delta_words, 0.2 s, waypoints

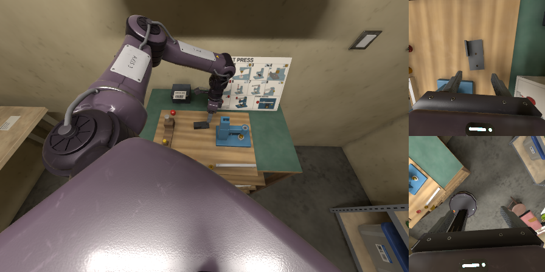R 459 262 16, 0 100 0, 77 0 -64, 110. L 28 594 480, -16 98 -11, 11 13 99, 68. Base. Head 40 59. Camera 686, 0 86 51, 100 0 0

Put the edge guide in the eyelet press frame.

R right 1 L left 24 down 17 near 10 tipaway 7 ccw 10 tipleft 3 B500500500
